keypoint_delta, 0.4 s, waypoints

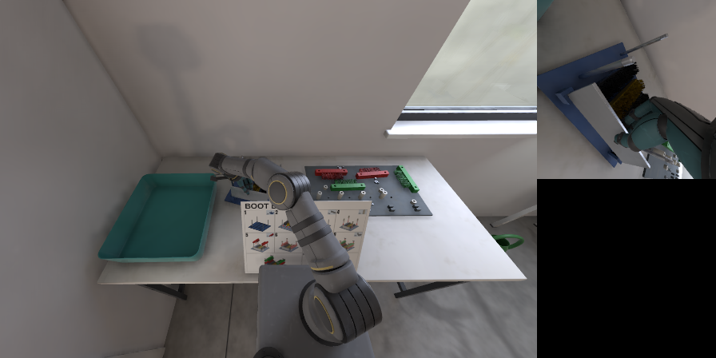R -89 657 478, 28 87 -41, 39 28 87, 1, tips 12 31 105, 19 44 105, 5 45 105. Base. Head 0 50. Camera 749, 0 77 64, 100 0 0

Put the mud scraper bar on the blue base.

R506501498493506507489504499t502513496i499492497m500495498 B500500500
